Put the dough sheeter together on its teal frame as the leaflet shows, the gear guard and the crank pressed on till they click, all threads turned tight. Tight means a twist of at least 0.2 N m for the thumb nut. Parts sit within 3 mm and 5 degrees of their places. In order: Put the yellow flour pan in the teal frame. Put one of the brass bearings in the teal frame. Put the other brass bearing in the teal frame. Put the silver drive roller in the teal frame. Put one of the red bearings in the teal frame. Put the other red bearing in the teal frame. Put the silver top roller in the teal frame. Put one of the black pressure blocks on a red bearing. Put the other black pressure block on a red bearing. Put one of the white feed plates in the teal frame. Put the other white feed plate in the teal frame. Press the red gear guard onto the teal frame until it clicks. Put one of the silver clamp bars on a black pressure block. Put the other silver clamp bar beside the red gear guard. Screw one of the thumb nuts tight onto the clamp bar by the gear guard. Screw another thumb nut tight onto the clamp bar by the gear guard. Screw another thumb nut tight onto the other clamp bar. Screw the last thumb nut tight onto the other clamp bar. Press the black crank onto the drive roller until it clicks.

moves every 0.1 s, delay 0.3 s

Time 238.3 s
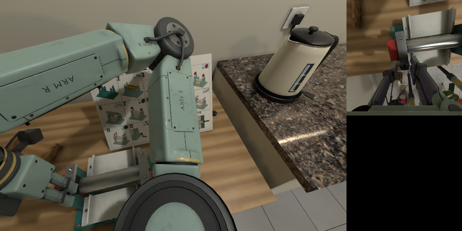C552 R437589264499600499598501518029e495543331 E502552

R500500500500445499500e500498499
R500500500500445499500e498504502
R500500500500445500500e499502501
R501500500500446500500e501500500
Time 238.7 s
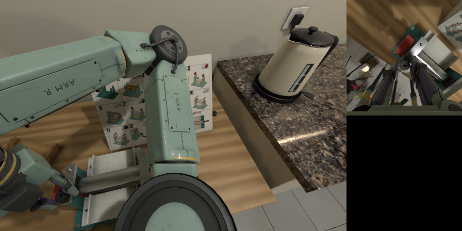C552 R436589264499600500553501585029e492548332 E502552

R501500500500445500500e502500500
R500500500500446500500e502498499
R500500500500446500500e501498499
R500500500500446499500e501497499
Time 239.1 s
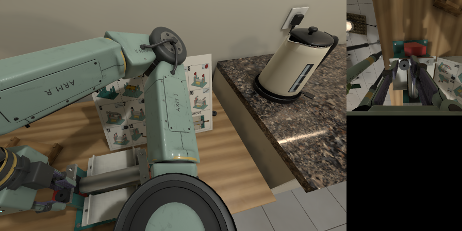C552 R437589264499600500472500596029e492549333 E502552

R500500500500445499500e499500500
R500500500500445500500e497504501
R500500500500445500500e499502501
R500500501500445500500e502498499
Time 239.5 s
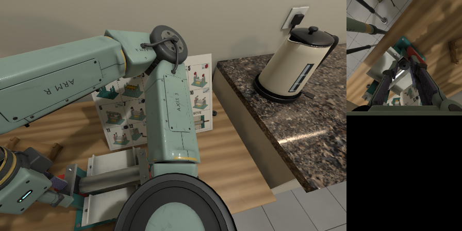C552 R437589264500600500410500545029e492548332 E502552

R500500501500446500500e501499499
R500500500500445500500e501498499
R500500500500446500500e499500499
R500500500500445500500e500499499
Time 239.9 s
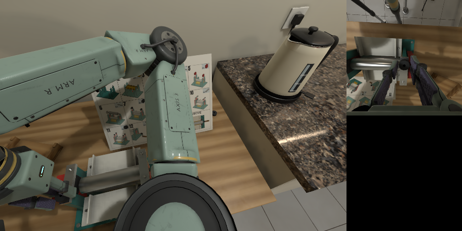C552 R437589264499600499407499463029e492549333 E502552

R500500500500445500500e499501500
R500500500501445500500e499500500
R500500500501445500500e498501500
R500500500500446499500e493508502
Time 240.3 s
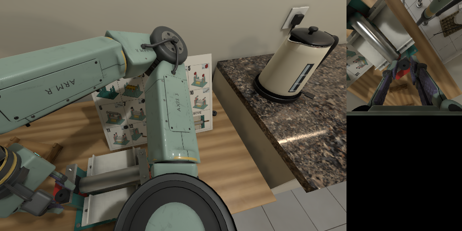C552 R437589264499600499465499406029e492549333 E502552

R500500500500450499489
R499500500500468500500
R499501500500491500500
R500500500500521500500e512484497
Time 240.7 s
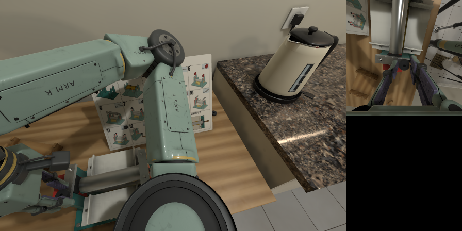C552 R437589264500600500545500411029e491551333 E502552

R501500500500543500500
R501500500500553500500
R500500500500554501500
R500500500500554501500e516478492
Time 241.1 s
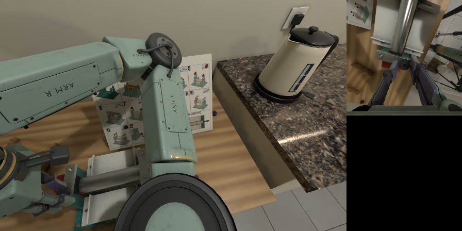C552 R437589264500600500541500409027e489552333 E502552

R500500500500554501500e505494498
R500500500500555500500e501499500
R500500500500555500500e500501501
R500500500500555501500e502499500
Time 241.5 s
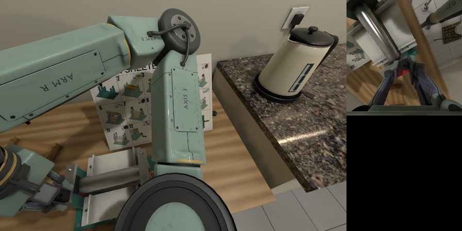C552 R436589264499600500461500408023e498539329 E502552

R500500500500554501500e501500500
R500500500500554501500e501500500
R500500500500555501500e501500500
R500500500500554501500e500502501
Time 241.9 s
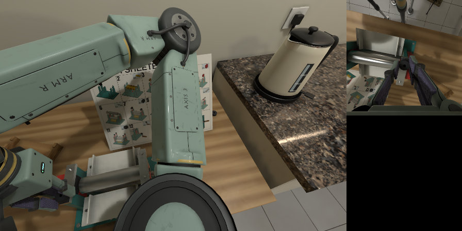C552 R437589264500600500406500467023e498539329 E502552

R500500500500555501500e500501500
R500500500500554501500e500501500
R499500500500555501500e502498499
R499500500500554500500e500498499
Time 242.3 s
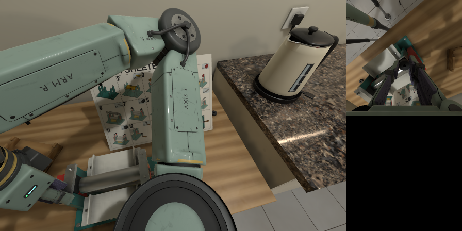C552 R437589264500600500412500548023e498539329 E502552

R500500500500555500500e500498499
R500500500500554501500e500500499
R500500500500554500500e499502501
R500500500500554500500e499500500
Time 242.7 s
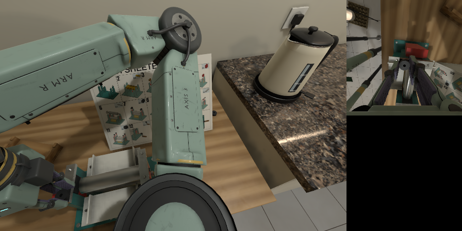C552 R437589264500600499477501597023e498539329 E502552

R500500500500555500500e499501500
R500500500500555500500e501499499
R500500500500555500500e500499499
R500500500500555500500e500499500
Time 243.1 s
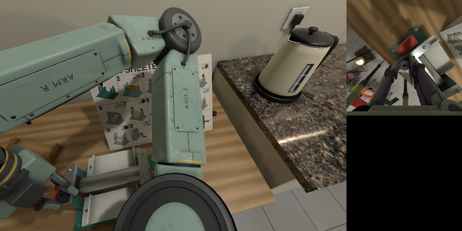C552 R437589264499600499556501583023e499539329 E502552

R500500500500554500500e500499500
R500500500500555500500e508488494
R500500500500551500500
R500500500500532500500e512481489
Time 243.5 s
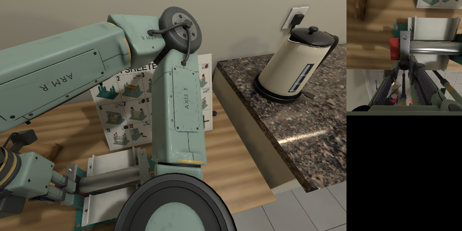C552 R436589264500600499599501514023e499539329 E502552

hold
hold
hold
R500500500500501500510
